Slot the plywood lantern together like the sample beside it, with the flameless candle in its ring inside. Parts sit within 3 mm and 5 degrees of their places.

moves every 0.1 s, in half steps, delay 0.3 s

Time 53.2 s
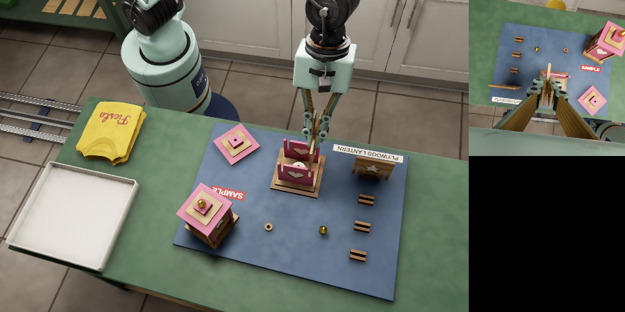C561 R522718377491595469404500527005e452582472

R500508500498500501500
R499516498498500504500
R500524497
R502530499
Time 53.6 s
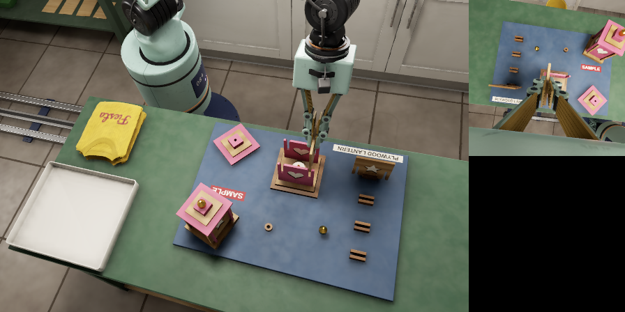C561 R522718377492595469404500527005e451582472

R500538500
R500544500
R498548501
R500550500
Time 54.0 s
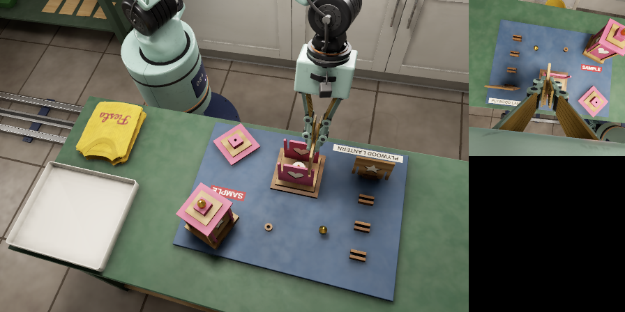C561 R522723376490594469404499528005e454583470

R500550500
R500552500
R499550498
R499548498
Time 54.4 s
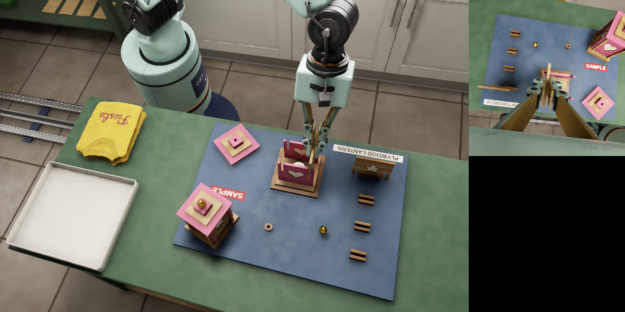C561 R522732377490594468404499527005e457586467

R500540500
R500530500
R500520500
R500514500
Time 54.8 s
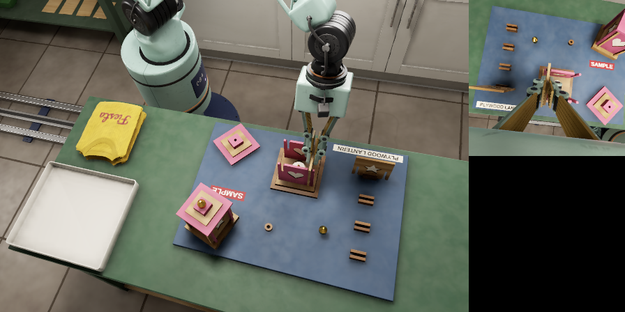C561 R522741376490594468404499528005e461589464

R500508500
hold
hold
R500500500500500500500
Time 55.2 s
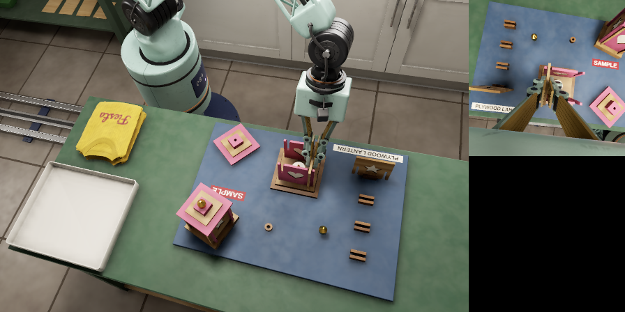C561 R522745377490594468404499528005e463590463

hold
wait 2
R500500500500500500520
hold
hold
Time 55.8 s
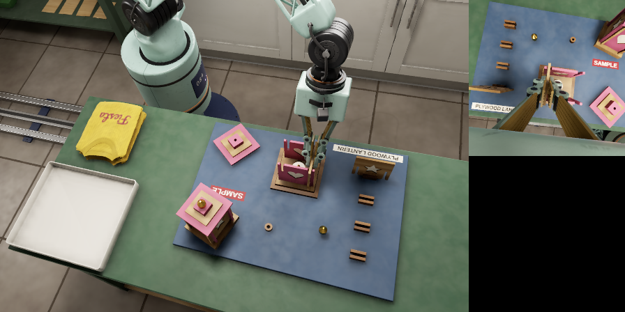C561 R522745377490594468404499528005e462590463

hold
hold
hold
R500494500
R500474500502500499500
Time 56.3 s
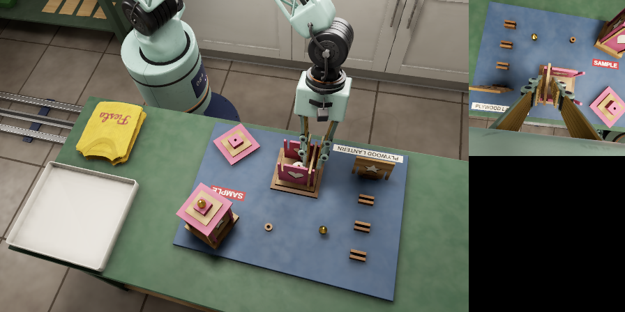C561 R522745377490594468404499528026e462590463

R503454500502496499500
R512438499502486499500
R525440496500472500500
R541452494501454502500
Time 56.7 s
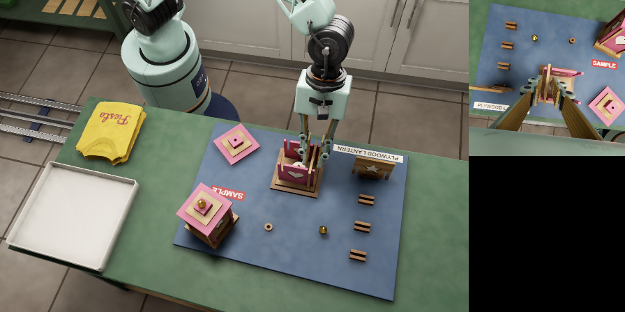C561 R522742377490594468404499527026e461589464

R554468495500444500500
R555480494502440499500
R552488496502440499500
R551494494502442499500
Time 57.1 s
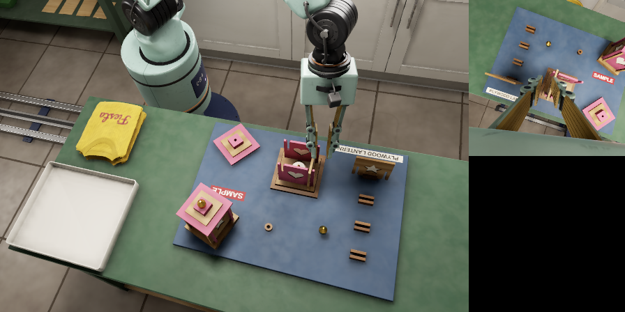C561 R529730376498595468400499502026e456585468

R549498496500446497500
R546502495500448497500
R548504497500448497500
R548504497500448497500
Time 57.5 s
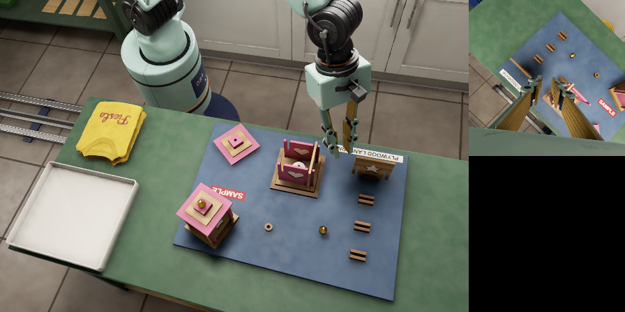C561 R540728375511595471408498460026e456585467

R545508496502448499500
R545514496503448498500
R546520498503448498500
R545522496500448497500
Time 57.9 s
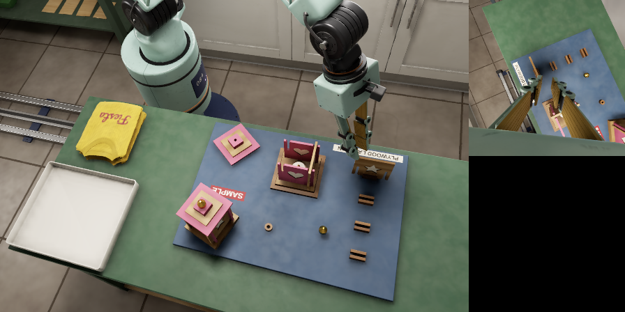C561 R550728374521595477430498429026e458587464

R540530497502454499500
R529536498502468499500
R517532500500482497500
R506518501
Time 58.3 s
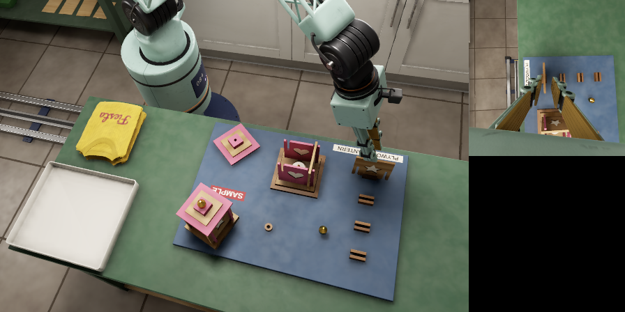C561 R559733374527595488461499408026e462592457

R500506500499498498500
hold
hold
R502516499
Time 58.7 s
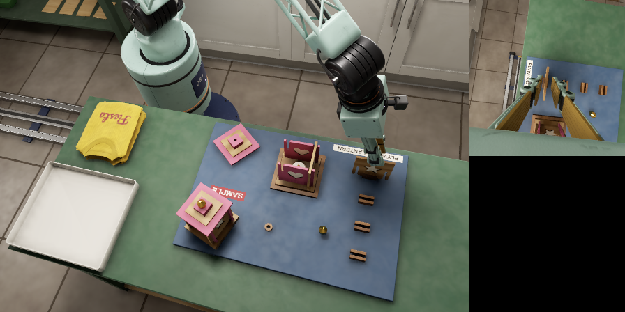C561 R563738373529595492472500404026e466597452

R502534499
R502548499
R500546500502500499500
R500536500
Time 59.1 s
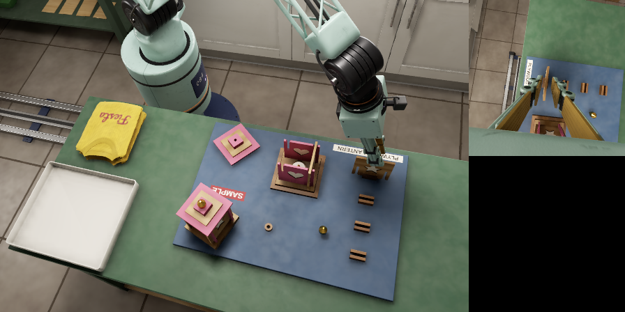C561 R563740373529595491472500404026e466597452

R500524500500500500474
hold
R500502500
hold
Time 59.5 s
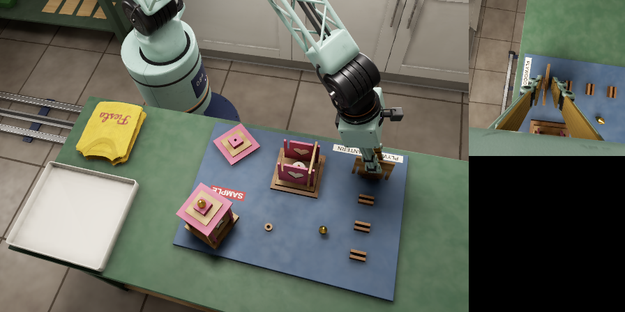C561 R563749373529595492473501404026e469600448

R500500500
hold
R500496500
R500476500
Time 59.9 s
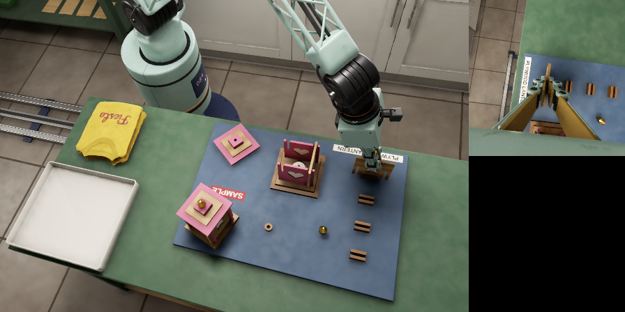C561 R563749373529595492472500404005e470600448

R497450500
R486418501500510500500
R472398503501520502500
R452394509501536502500
R437408510501548502500
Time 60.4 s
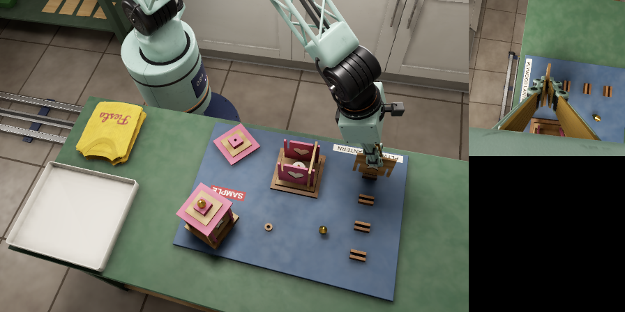C561 R562742373529595491472500404005e468599450

R428430511500554500500
R426446511500556503500
R426460511501556504500
R427468509501556504500
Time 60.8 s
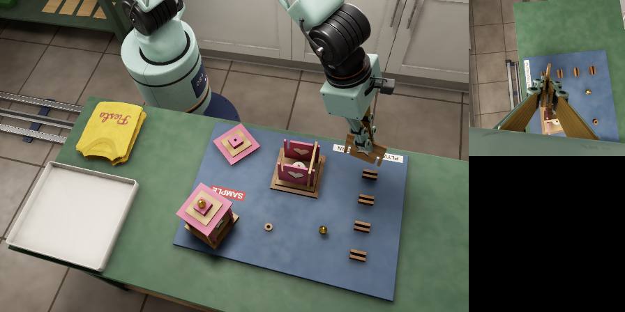C561 R552722375527595484446501416005e457588461

R426476511502558503500
R424482512502560503500
R423488510501560504500
R421494511501562504500
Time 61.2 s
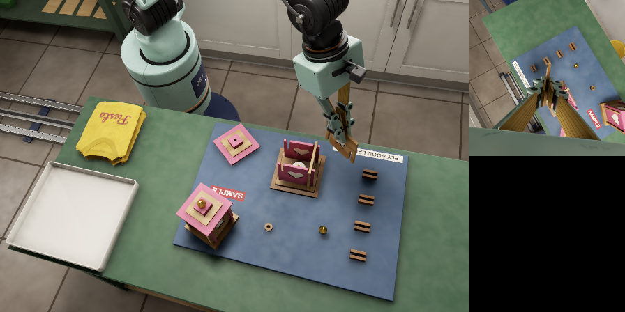C561 R536713377519595475417501445005e446580472

R418502511501564504500
R417508512501564504500
R426522511501558504500
R437530510502548503500
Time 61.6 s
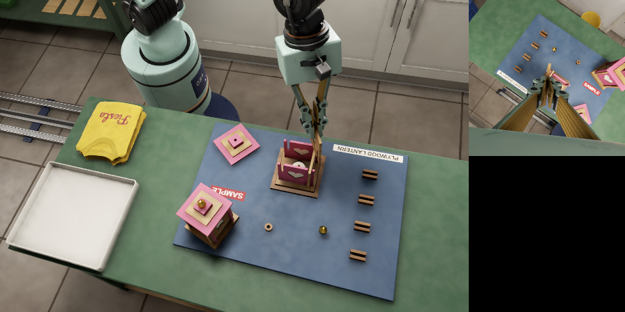C561 R520710379506595470401502486005e440576478

R462536506502530503500
R482532503502514503500
R496520501
R498508501
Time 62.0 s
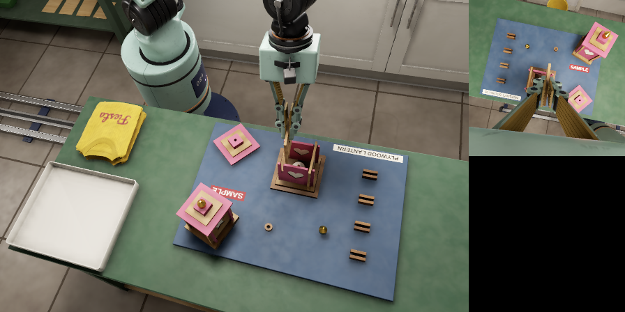C561 R505715382495595470403502524005e437575480

hold
hold
R499508498
R499516498501502502500
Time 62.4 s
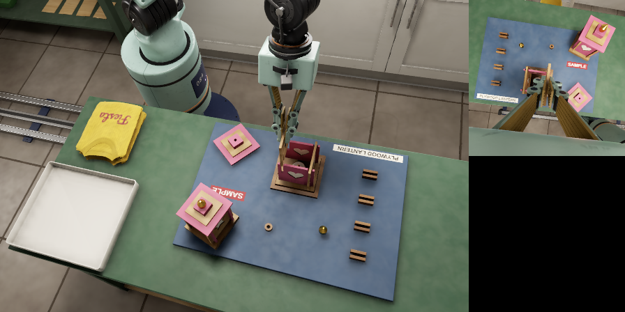C561 R504718382492595471404500527005e439576478

R500524497
R502528499
R500536500
R498544501
